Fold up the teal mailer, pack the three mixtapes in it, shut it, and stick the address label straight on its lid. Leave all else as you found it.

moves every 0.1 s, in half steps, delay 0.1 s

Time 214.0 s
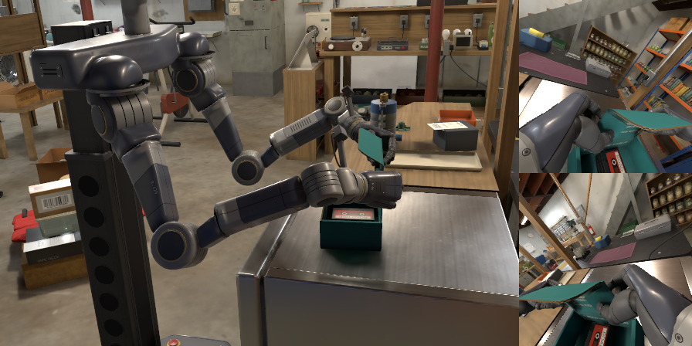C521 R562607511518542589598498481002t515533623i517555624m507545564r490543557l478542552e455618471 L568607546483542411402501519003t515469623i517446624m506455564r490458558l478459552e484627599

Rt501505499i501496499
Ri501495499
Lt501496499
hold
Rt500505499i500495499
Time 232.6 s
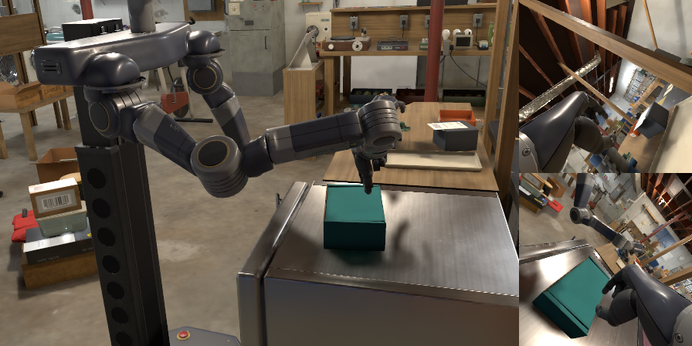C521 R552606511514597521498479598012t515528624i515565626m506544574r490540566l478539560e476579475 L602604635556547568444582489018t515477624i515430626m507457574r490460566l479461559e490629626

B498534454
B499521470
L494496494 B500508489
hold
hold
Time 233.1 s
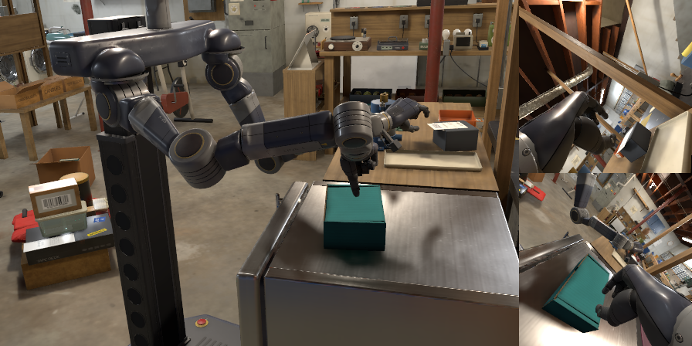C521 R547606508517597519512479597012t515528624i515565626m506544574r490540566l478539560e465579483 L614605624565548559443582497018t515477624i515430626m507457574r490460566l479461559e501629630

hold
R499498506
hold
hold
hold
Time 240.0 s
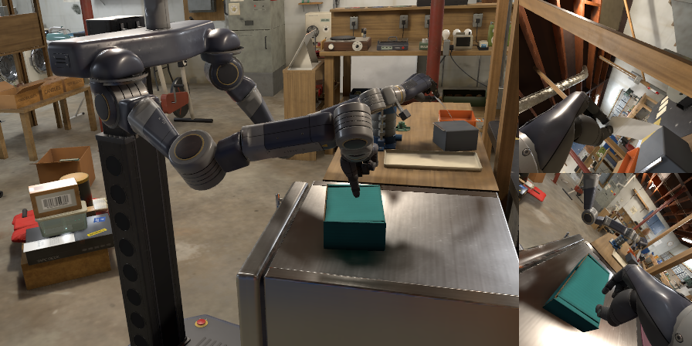C521 R547606508517597519511479597012t515528624i515565626m506544574r490540566l478539560e466579483 L634595660573548549442581506000t515460624i517449625m507456566r490458558l478459553e511621643

L442484418499530503500t502491497i501508497m500500498l500500499
L442488418501530502500t502490496i501510496r500499498
L442490418501530502500t503488496i502511496
L440490419499530503500t503487496i502513495m500499499l500499499
L440494419499530503500e470508523
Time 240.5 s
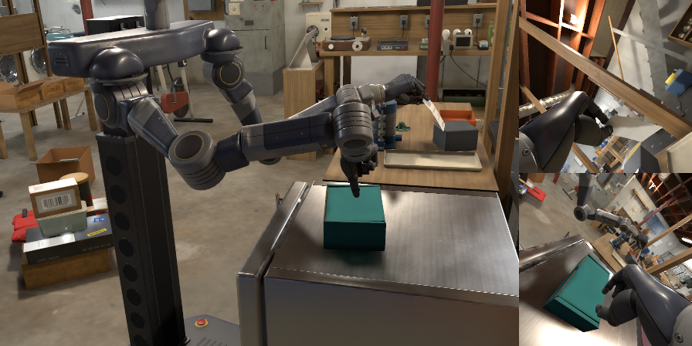C521 R547606508516597519511479597012t515528624i515565626m506544574r490540566l478539560e466579483 L619591636583549527445580523000t515460624i517449625m507456564r490458557l478459552e499627647

L440498419501530502500t503487495r500499499e472506522
L440498419502530503500e473504514
L440500419500532504500e478504509
L441502421499532503500e480504510
L441504421499530503500e483502511
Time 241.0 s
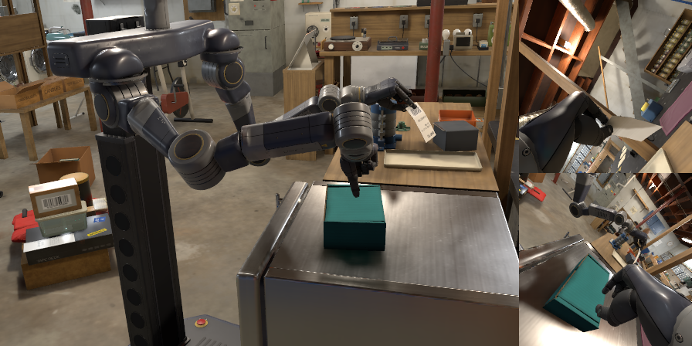C521 R547606508517597519511479597012t515528624i515565626m506544574r490540566l478539560e466579483 L603591612586551503452579539000t515460624i517450625m507455563r490457556l478458551e491630651

L443504420499530503500e486500511
L443504420501530502500e490498511
L441504421501530502500e496498512
L441504421499530503500t502491497i501509497
L443504420499530503500t502493498i501507498
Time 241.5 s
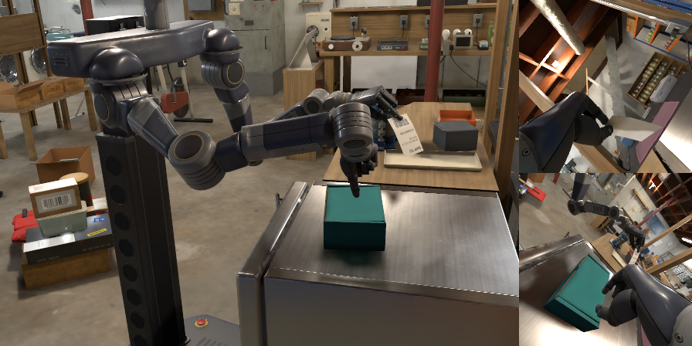C521 R547606507517597519511479597012t515528624i515565626m506544574r490540566l478539560e466579483 L587592589582553479464578551000t515460624i517450625m507455563r490457556l478458551e486630653

L443504420501530502500t502494498i501506498
L443506420501532502500i501505498r500500501
L443508420500532504500t502494498m500501501r500501501l501501501
L443508420500530504500t502493498
L443508420501530502500i500503499r500501501
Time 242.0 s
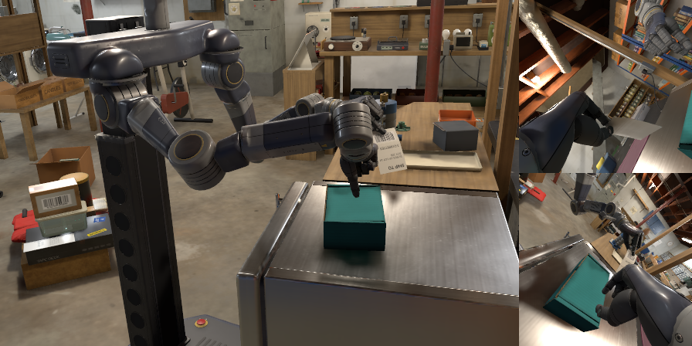C521 R547606507517597519511479597012t515528624i515565626m506544574r490540566l478539560e466579483 L571594566571555457478577560000t515462624i517451625m507455563r490457557l478458551e489628656

L443510420501530502500m500500501
L445512419499530503500l500500501
L446514421499530503500e551476499
L446514421501530502500
L446514421500530500500
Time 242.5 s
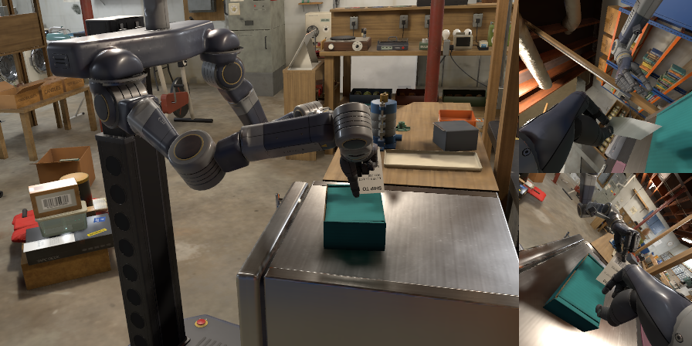C521 R547606507517597519511479597012t515528624i515565626m506544574r490540566l478539560e466579483 L556598542555557439494576565000t515461624i517450625m507455565r490458558l478459553e499625655

L456512438498524501500
L480504472
L495498496
L498498504500500500500
hold
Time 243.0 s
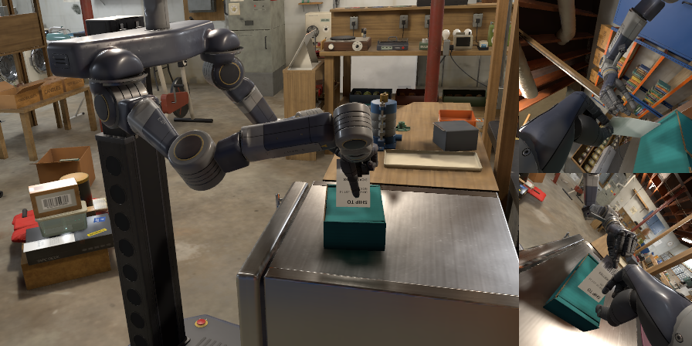C521 R546606507517597519511479597012t515528624i515565626m506544574r490540566l478539560e466579483 L549600532546557432502576565000t515461624i517450625m507455565r490458558l478459553e508621653

R498502504497500499500 L500506504
R497510511494500501500 L504520510503502498500
R498518520489502502500 L504532521
R501524528485502502500 L504536533
R501528528482502502500 L504536533
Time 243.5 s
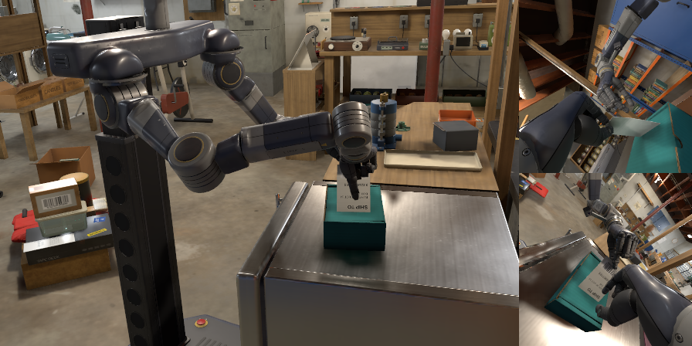C521 R547610510516598513513485598012t515528624i515565626m506544574r490540566l478539560e465580483 L549605535546558432504575566000t515461624i517450625m507455565r490458558l478459553e508618657

R501528528482502502500 L503536527503500501500
R501528525482502502500 L501536521
R502528522482502502500 L501534513500500500500
R501526521485502502500 L500528507
R499524517487502501500 L498522504
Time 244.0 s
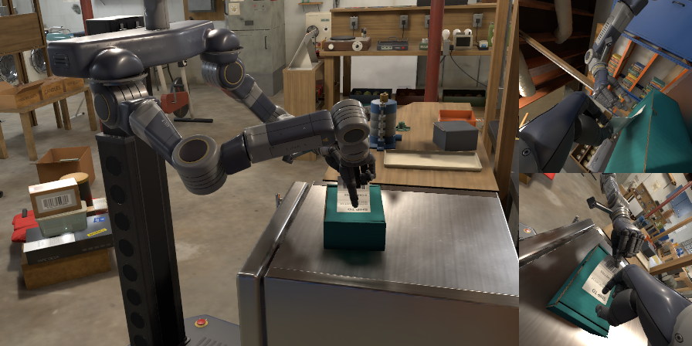C521 R548618516514599496515502599012t515528624i515565626m506544574r490540566l478539560e466582484 L551615541546558433503575567000t515461624i517450625m507455565r490458558l478459553e508613667

R499520510488502500500 L497514502
R498518504491502501500
R497514502 L497500499
R497512499e500500500
R498510497
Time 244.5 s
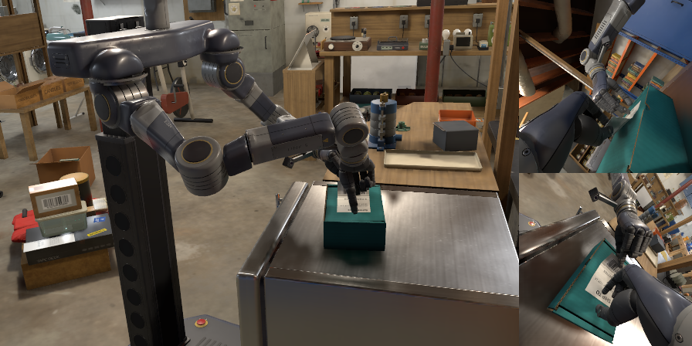C521 R548623518513598488516510598012t515528624i515564625m506544574r490540566l478539560e467583486 L551618541546558433503575567000t515461624i517450625m507455565r490458558l478459553e508612668

R498510497i499503500
hold
Ri499504500
hold
Ri499505501
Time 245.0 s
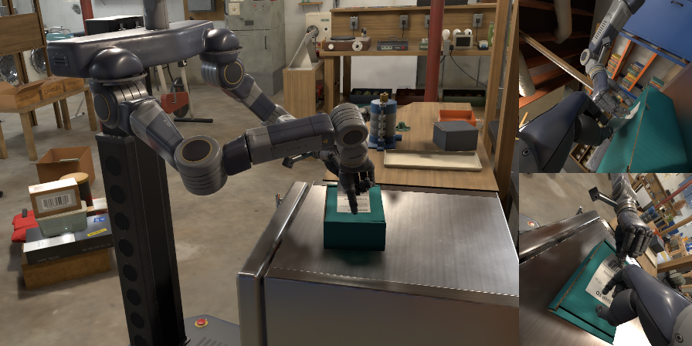C521 R548623518513598488516510598011t515528624i515564624m506544574r490540566l478539560e467583485 L550618541546558433503575567000t515461624i517450625m507455565r490458558l478459553e508612668

hold
Ri499505502 L502502499
Ri499506502
hold
hold
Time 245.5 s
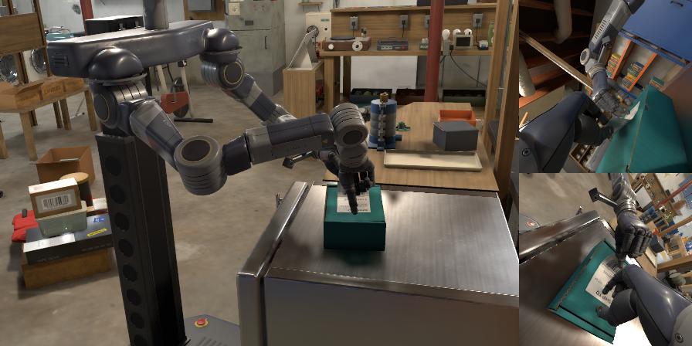C521 R548623518513598488516510598012t515528624i515565625m506544574r490540566l478539560e467583485 L550618541546558433503575567000t516461624i517450625m507455565r490458558l478459553e508612668

R498512497504500500500i499506501 L501498502t501494498i500503499
R497516495512498500500i499507501 Lt500498500i500501500
R497518495513498499500 L501496502t500501500i500499500
R497520495512498500500 L501496502t500502500i500498501
R498520497i499508502 Lt500504500i500497501
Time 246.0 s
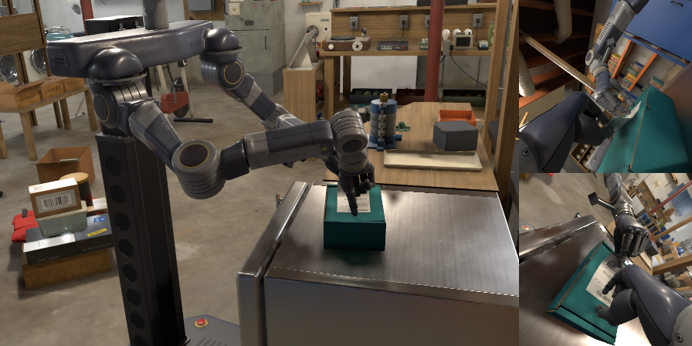C521 R548623518515599497515500599012t515528624i515564625m506544574r490540566l478539560e466585485 L551618541546558433503574567000t516462624i517449625m507455565r490458558l478459553e508612668

R497520499501500502500 Lt499505500i499496501
Ri500508502 Lt499514500i498487500m500501504r500502503l501502502
Rt501499501 Lt499519499i498482500m500500506r500503504l500501504
Rt501498501 Lt499519499i499485499m500500506r500501506
Lt499515499i500493499m500500502l500500503
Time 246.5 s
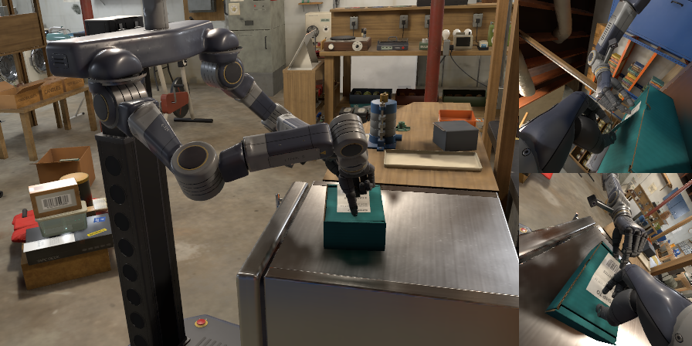C521 R548623517515599500515498599011t515529624i515565625m506544574r490540566l478539560e465586485 L551618541546558433503574567016t516476624i515434626m507456569r490460561l478460555e509611668

Ri499508502 Lt498510499m499500502r500499503
Lm499500502r500500502l500500502
Rt501496501 Lt498504500r500500502l500500502
Ri499508501 Lt498502500m500500502
Lt500492501
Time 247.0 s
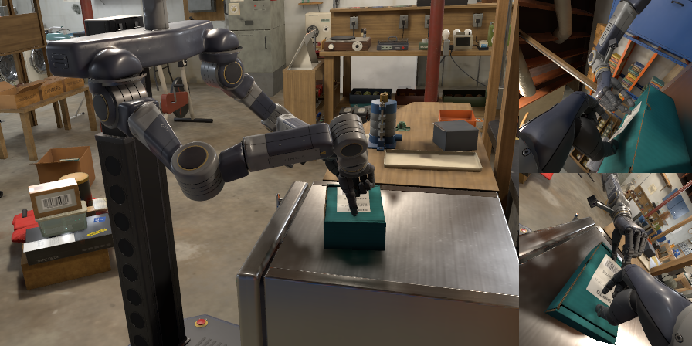C521 R548623518515599500515498599011t515528624i515565626m506544574r490540566l478539560e465586485 L551617542546558433503575566030t515488623i515431625m506456572r490460565l478460559e508612668

Lt500488501l501501501
Rt501496501i499509501 Lm500500501
hold
L499498503t500497500
L502494511
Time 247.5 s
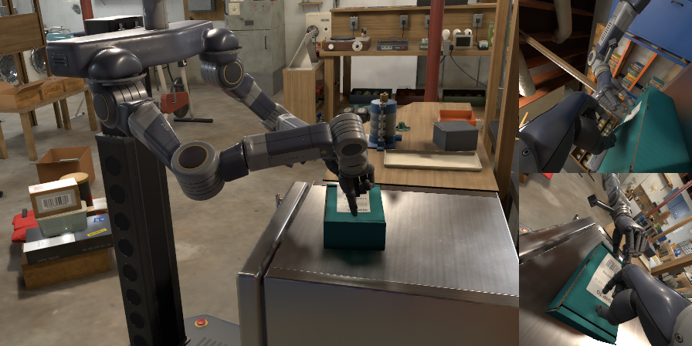C521 R548623518515599499515499599011t515528624i515566625m506544574r490540566l478539560e466586485 L551617542546558433503574567018t515476624i515431625m506456574r490460566l479461560e508611668

Rt501495501i499509501 L502490518
L501490521
L505486527
Rt502494501 L508476547
R497516499 L507468557
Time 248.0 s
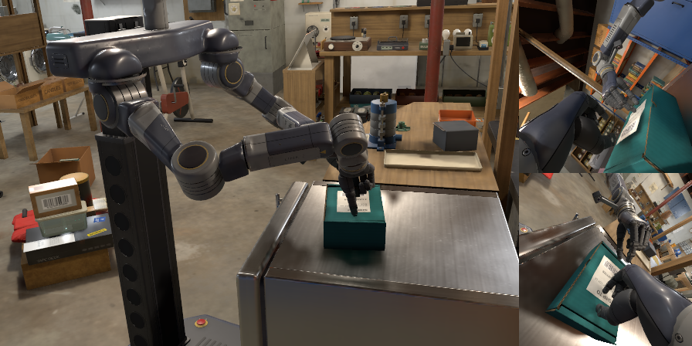C521 R548623518515599499515499599012t515529624i515567625m506544574r490540566l478539560e466585485 L552614548546558433503575567017t515475624i515431625m506456574r490460566l479461560e509606673

R497504499 L505470546
R497492499t502494501 L506476532
R500478500 L502478527
R499472510t499501500i500498500 L499476529
R500484542497500499500t499504499i501493499 L494476532
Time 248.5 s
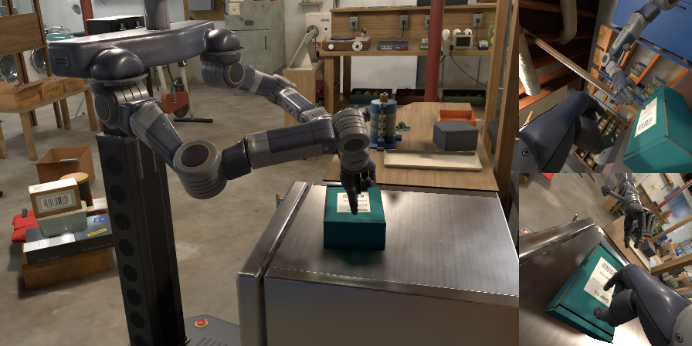C521 R548621518514599499515499599021t516523625i514574626m506544574r490540566l478539560e466585485 L554607559546558433503574567017t515475624i515431625m506456574r490460566l479461560e510590685

R507496571i501493499e521494518 L492476533
R510502581497500499500i500495499 L493478535
R511506571497500499500i500497500 L493482530
R505512542 L493490516
R500516514i500499500 L495496503
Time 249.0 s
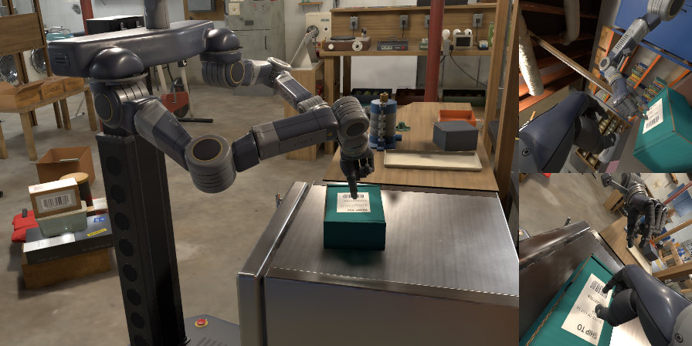C521 R551621536514599496514502599014t516527624i515567626m506543574r490540566l478539560e471584490 L552601568546558433503575567017t515475624i515431625m506456574r490460566l479461560e507576692

R496516500503500501500
R496514498
R497510499
R497514499
R498518497 L499500498
